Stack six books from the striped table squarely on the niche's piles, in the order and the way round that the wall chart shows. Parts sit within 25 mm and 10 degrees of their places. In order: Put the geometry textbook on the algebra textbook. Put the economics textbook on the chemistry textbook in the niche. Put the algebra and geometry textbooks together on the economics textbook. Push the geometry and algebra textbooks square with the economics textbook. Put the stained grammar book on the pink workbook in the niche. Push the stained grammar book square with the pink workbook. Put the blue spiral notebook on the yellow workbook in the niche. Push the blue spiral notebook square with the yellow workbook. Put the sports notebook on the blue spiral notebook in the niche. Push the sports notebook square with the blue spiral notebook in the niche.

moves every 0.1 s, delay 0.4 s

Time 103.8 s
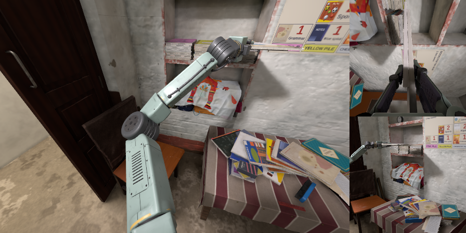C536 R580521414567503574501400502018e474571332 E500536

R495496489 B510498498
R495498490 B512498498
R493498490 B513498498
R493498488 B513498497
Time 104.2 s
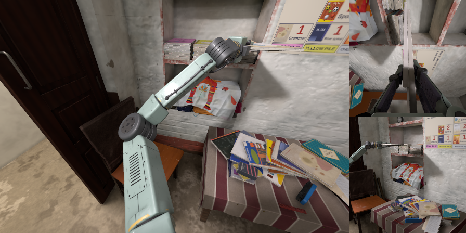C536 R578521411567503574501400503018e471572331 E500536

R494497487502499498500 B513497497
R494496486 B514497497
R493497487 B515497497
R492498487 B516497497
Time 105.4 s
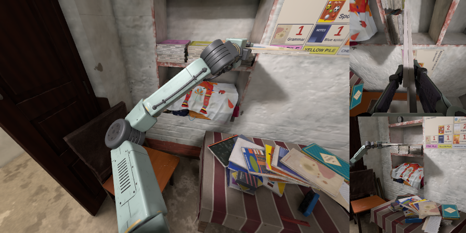C536 R570521394565503576501400502018e461575327 E500536

R492498485e489503494 B517497497
R492498485 B517497496
R493497484 B517497496
R493498484502499498500 B517497497
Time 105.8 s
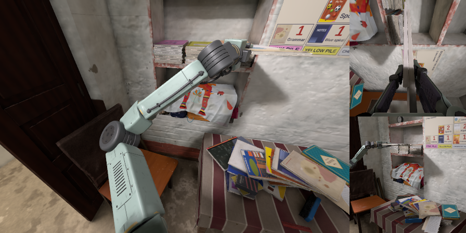C536 R566521387564503577502400503018e458576325 E500536

R492497485 B517497497
R493497485 B516497496
R493498485503500498500 B516497496
R493497485 B516497497
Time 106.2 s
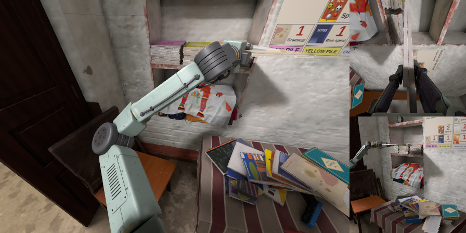C536 R563521381564503577502400502018e453575323 E500536

R493497486 B515497497
R494498488 B514497497
R494497486503499498500 B514497497
R494497487 B514497498
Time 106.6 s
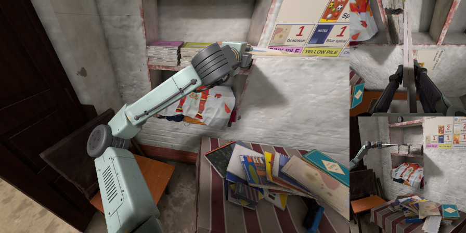C536 R560521374563503578502400502018e450575321 E500536

R494498489 B513498498
R495497489 B512498497
R495498489 B511498497
R496498491502499498500 B510498498
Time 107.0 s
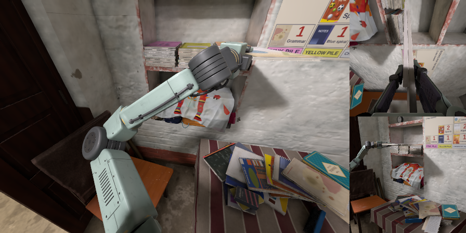C536 R557521369562503579502400502018e448575319 E500536

R496497490 B510498498
R496497492 B509499498
R496498492 B508499498
R496498493 B507499499
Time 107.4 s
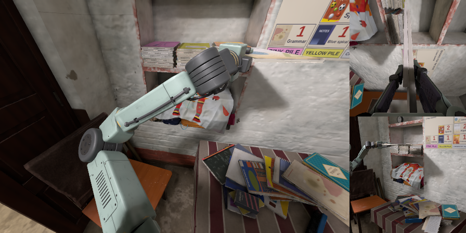C536 R555522364562503579502400502018e446575318 E500536

R497497494 B506499499
R498497495 B505499499
R498498496 B504499499
R499498497
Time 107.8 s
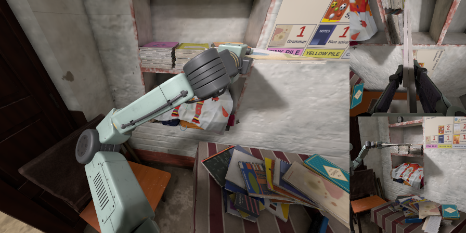C536 R554521361561503579502400503018e445575317 E500536

B502500500
R499497498
hold
hold
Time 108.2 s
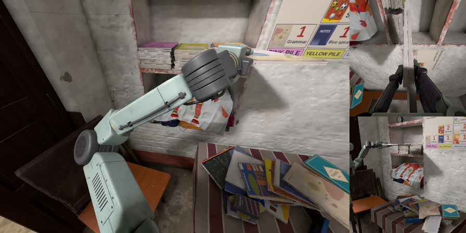C536 R553522359561503579502400503018e444575316 E500536

R500497499503499498500
hold
hold
R500499499500500500500
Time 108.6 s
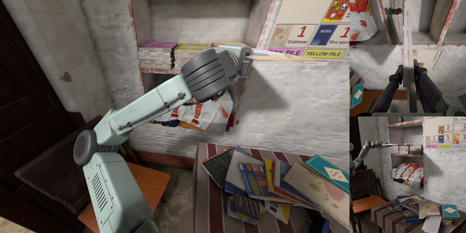C536 R553521359561503579502400503018e444575316 E500536

R499499500
hold
hold
R500496502503501498500
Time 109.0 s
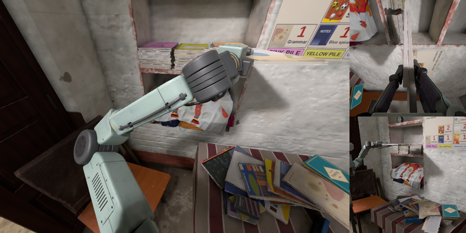C536 R553521359561503580502400503018e444574317 E500536

R500491519503507498500
R500488538503513497500
R498488550503516497500
R499489551504515497500
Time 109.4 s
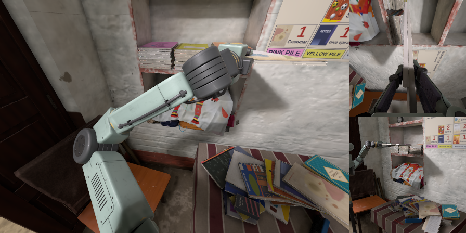C536 R553522359560505580503400505018e444573317 E500536

R500489548504513496500
R502492547503509496500
R504495548502504497500
R506498548e522499513
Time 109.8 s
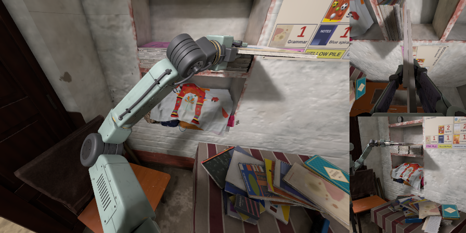C536 R553518375576505565503400503018e446580318 E500536

R508499546e522498512
R508499545502500497500e525498513
R508500545e528499513
R508500545e528496512
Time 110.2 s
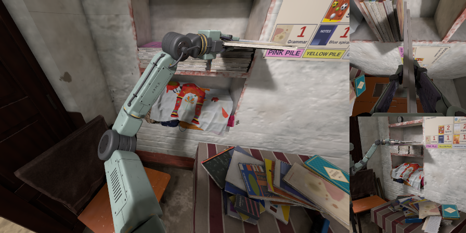C536 R554516396583503555503400502018e455582324 E500536

R508499545
R509498545
R508499544
R508499544
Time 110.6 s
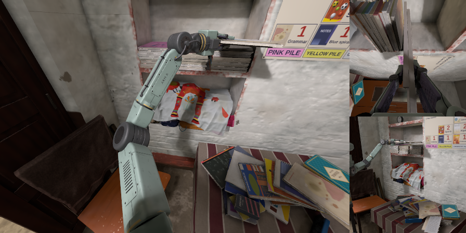C536 R557517415584503555502400502018e465579330 E500536

R507503534
R506507525
R504510516
R503511511
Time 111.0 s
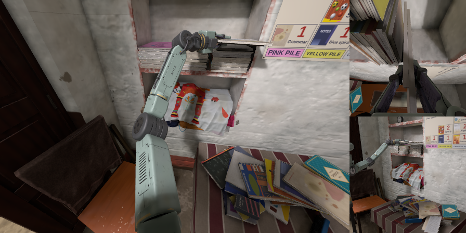C536 R560519435584503555502400502018e481573335 E500536

R502510506
R501507503501500499518
R500503500
hold
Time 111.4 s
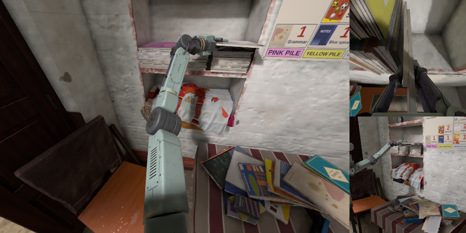C536 R562523446583502556502400501018e492569336 E500536

hold
R500502501
hold
hold
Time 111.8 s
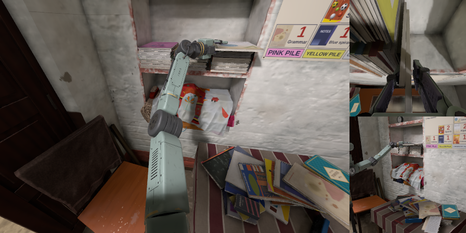C536 R563526447583500555500400499029e493571337 E500536

hold
hold
hold
R500502500
R500503499
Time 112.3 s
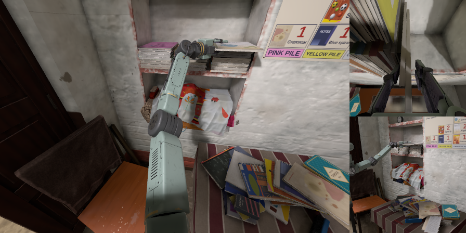C536 R563526447583500556500400500036e493571337 E500536

hold
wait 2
R485500490e477510498
R472500479500499500500
R477500474500493500500
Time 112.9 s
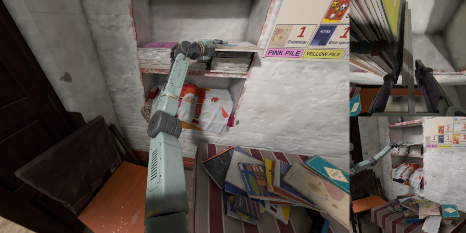C536 R563527447583500556500400500036e493573337 E500536

R496499471499488500500
R514500469499485500500
R520501469500483500500
R523501469500481500500
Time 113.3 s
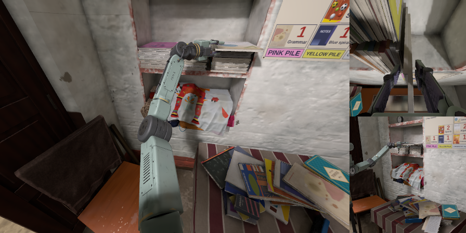C536 R556527442582500558500400500036e484577336 E500536

R523501470500481500500
R523499470500480500500
R521499471500480500500
R522498470500480499500
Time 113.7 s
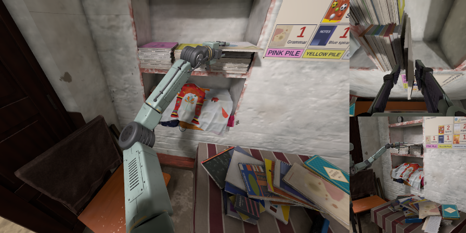C536 R561527429566501575501400500036e469581332 E500536

R520499473500481499464
R512499484500484500500
R504499495500488500500
R499499503499491500500
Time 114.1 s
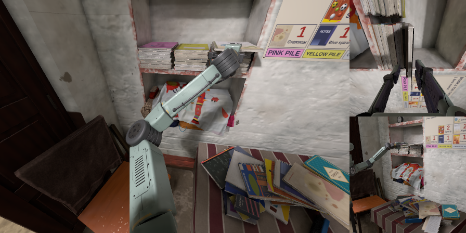C536 R571527416542500591501400500036e475581334 E500536

R500500504499492500500
R501500508
R502500513500498500500
R503500522
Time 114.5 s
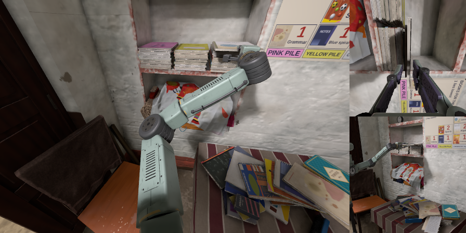C536 R575527410522499597500400499021e486577337 E500536

R505500529
R506501532
R505501534
R506501533
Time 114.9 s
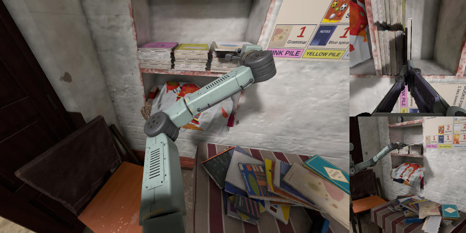C536 R575527414516500599500400500000e490575337 E500536

R506501534
R506500533
R505500533
R504500529
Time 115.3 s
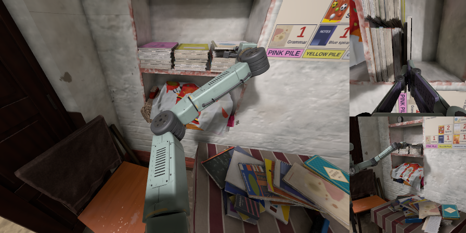C536 R578526428516500599500400500000e496574338 E500536

R504500521
R502500511
hold
hold
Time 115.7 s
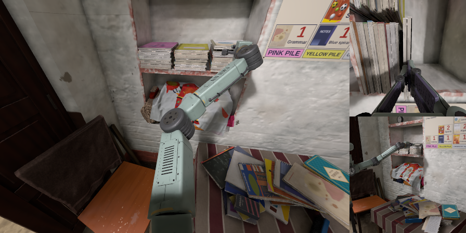C536 R580526442516500599500400500000e504571337 E500536

R496499479e483504501
R493498458e470507502
R491497448e468508501
R492498451
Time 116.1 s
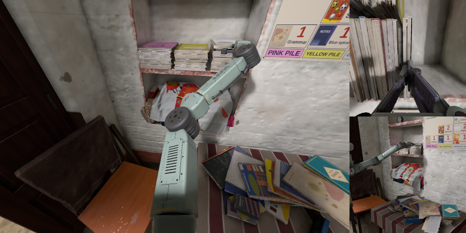C536 R581526446516500599500400500000e508570337 E500536

R495500471
R498500489
hold
hold
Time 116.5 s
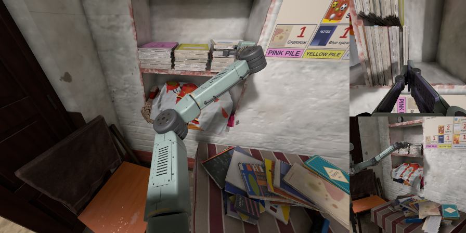C536 R578526429517500599500400500000e498572338 E500536

hold
B499497498
B496492495
B493486492
B491481489
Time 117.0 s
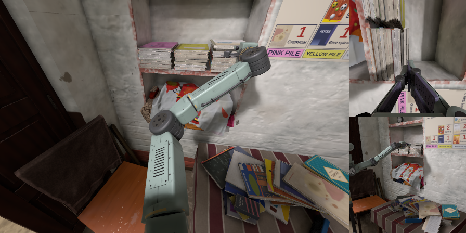C536 R577526424516500599500400500000e495573337 E500536

B488476486
B486472483
B484467480
B482463478
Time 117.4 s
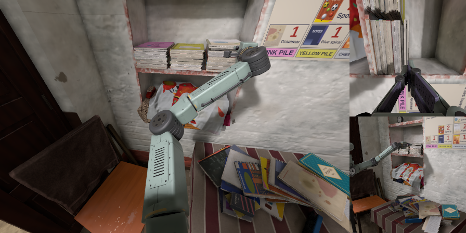C536 R577526424516500599500400500000e493573338 E500536

B480461476
B479459475
B479459475
B479458475
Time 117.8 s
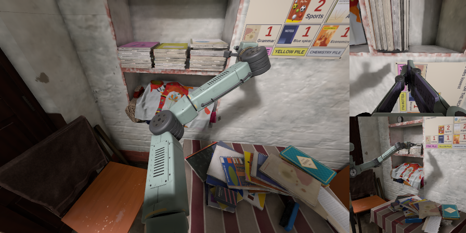C536 R577526424516500599500400500000e492573338 E500536

B479458474
B479459475
B480460476
B481463478
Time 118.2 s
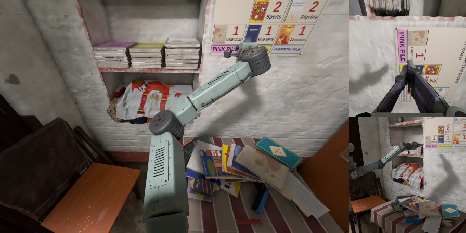C536 R577526424516500599500400500000e491573338 E500536

B483466479
B486471482
B488474484
B490479487
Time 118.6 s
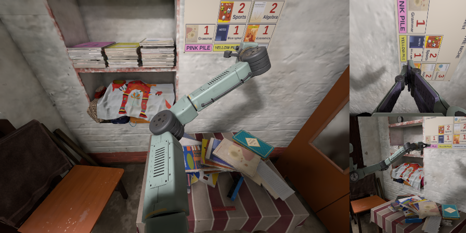C536 R577526424516500599500400500000e492573338 E500536

B492484491
B495490494
hold
hold
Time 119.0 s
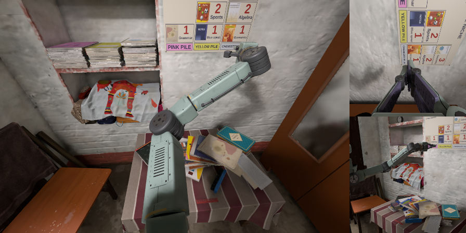C536 R577526424516500599500400500000e493573338 E500536

hold
hold
hold
hold
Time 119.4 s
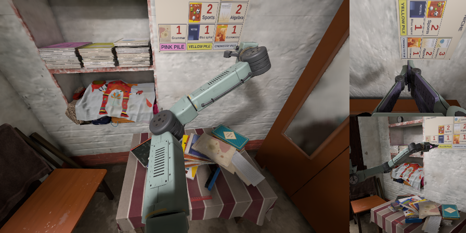C536 R577526424516500599500400500000e495573337 E500536

hold
R500502501
R501510506497500501500
R501526516493500503500
R502547526488501506500
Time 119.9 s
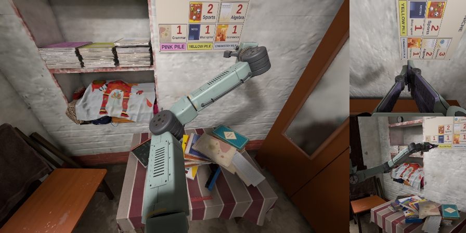C536 R577526424516500599500400500000e495573337 E500536

R502568534484502508500
R502586538480502509500
R500604537476503510500
R498616531474504509500e515522500
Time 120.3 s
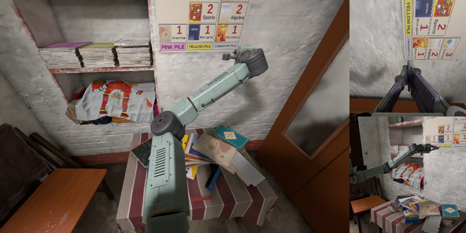C536 R577533429516507598503400507000e496574338 E500536

R495625524473505508500e515523499
R492624514474506507500e516524498
R489623505474506505500e516525497
R488612497477505503500e516523496
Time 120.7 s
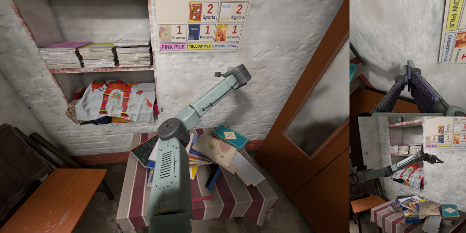C536 R578572444517540590517409537000e501582338 E500536

R486600491480503503500e515521494
R486584488484502502500e512519494
R485569487487502501500e509516496
R489549489491502500500e507511497
